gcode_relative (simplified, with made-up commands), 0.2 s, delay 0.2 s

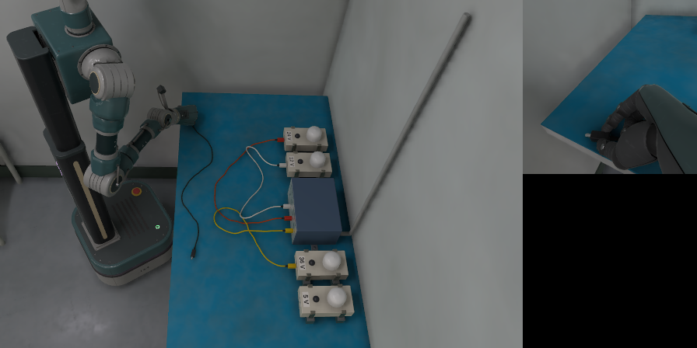R 373 30 765, 25 61 -75, 93 -36 1, 0, tips 16 36 124, 18 57 126, 7 44 70, -10 40 62, -21 40 55. Base. Camera -192 -1138 2224, 37 43 -82, 83 -55 9

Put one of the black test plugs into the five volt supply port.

G91 G1 X0.7 Y-18.5 Z30.7 A0.4 B-0.3 C-7.5 S0.0
M100 (index) -0.2 -1.2 -0.5
M100 (middle) 0.0 0.1 -1.5
M100 (ring) 0.0 0.5 -1.4
M100 (little) -0.2 0.7 -1.1
